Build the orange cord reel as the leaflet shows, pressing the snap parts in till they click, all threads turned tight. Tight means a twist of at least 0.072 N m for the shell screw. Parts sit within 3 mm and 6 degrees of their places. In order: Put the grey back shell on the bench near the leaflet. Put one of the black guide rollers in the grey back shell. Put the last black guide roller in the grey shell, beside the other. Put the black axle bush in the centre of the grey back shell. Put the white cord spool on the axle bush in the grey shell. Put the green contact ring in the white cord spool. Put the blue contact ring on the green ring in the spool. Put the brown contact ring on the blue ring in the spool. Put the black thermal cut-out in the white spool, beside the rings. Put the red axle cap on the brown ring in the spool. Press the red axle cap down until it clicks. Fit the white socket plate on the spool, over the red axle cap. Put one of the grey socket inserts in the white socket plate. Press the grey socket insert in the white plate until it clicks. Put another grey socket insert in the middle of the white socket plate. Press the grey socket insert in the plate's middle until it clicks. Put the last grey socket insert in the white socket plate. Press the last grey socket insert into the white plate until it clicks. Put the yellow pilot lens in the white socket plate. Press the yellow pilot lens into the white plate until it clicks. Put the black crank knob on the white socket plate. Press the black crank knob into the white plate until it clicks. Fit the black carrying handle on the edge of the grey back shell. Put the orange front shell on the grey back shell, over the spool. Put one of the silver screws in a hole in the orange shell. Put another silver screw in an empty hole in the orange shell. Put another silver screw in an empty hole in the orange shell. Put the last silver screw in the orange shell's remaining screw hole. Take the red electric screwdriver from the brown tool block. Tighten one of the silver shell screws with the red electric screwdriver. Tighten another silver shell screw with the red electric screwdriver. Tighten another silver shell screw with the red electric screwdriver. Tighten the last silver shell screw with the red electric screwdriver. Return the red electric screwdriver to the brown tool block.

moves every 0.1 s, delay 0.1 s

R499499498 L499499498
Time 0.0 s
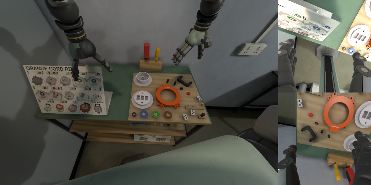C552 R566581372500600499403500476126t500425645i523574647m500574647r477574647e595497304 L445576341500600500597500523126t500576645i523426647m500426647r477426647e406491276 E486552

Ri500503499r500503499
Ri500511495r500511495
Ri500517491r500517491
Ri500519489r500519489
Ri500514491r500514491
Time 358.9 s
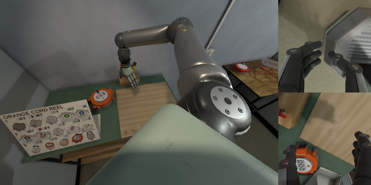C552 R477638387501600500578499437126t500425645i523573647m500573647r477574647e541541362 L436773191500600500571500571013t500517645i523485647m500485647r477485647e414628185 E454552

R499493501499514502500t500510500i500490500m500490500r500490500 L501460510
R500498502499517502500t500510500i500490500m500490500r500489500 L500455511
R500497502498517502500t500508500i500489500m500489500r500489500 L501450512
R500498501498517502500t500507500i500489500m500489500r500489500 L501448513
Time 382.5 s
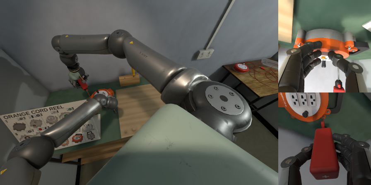C552 R396630374478596518435499424035t500473645i523525646m500526646r477521646e483547345 L433666358456573552423499436013t500516644i523485647m500485647r477485647e417589261 E454552

R500506498500501499500
R500505499
R501507499
hold
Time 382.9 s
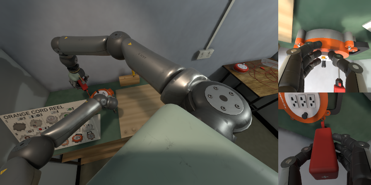C552 R396631374479596518434500425035t500472645i523525646m500526646r477520646e481548344 L432667359456573552423499436013t500516644i523485647m500485647r477485647e417590261 E454552

hold
R501507500 L500511498t500504503
R501508500
hold
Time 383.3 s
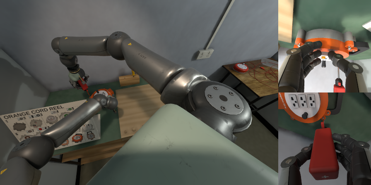C552 R396631374479596518434500425035t500472645i523525646m500526646r477520646e481548344 L432667359456573552423499436013t500516644i523485647m500485647r477485647e417590261 E454552

R501507499
hold
Lt500505502
R501507500i500479492m500481494r500488496
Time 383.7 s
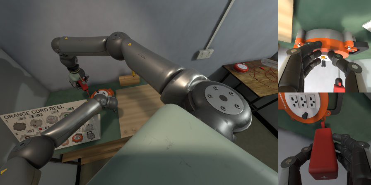C552 R396632374479596518434500425035t500472645i523524646m500526646r477520646e481548344 L432667359456573552423499436013t500516645i523485647m500485647r477485647e417590262 E454552

L500511499
hold
R500507499 Lt500505502
hold
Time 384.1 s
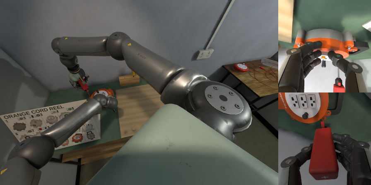C552 R396632374479596518434500425035t500472645i523524645m500526646r477520646e480548344 L432666359456573552423499436013t500516645i523485647m500485647r477485647e417590262 E454552

hold
hold
R501508499
hold
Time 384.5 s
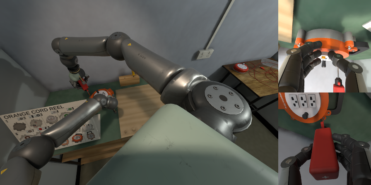C552 R396632374479596519434500425035t500472645i523524645m500526646r477520646e480548344 L432667359456573552423499436013t500516645i523485647m500485647r477485647e417590261 E454552

R501507499
hold
hold
hold
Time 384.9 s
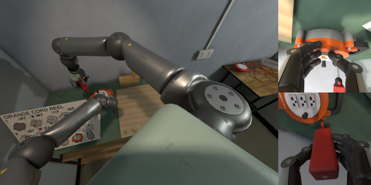C552 R396632374479596518434500425035t500472645i523524645m500526646r477520646e481548344 L432667359456573552423499436013t500516645i523485647m500485647r477485647e417590262 E454552

R500507499
hold
hold
R502507499
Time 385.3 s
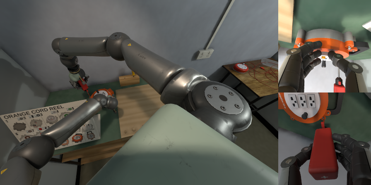C552 R396632374479596518434500425035t500472645i523524645m500526646r477520646e481548344 L432667359456573552423499436013t500516645i523485647m500485647r477485647e417590262 E454552

hold
R500508499
Lt500504502
R501507499
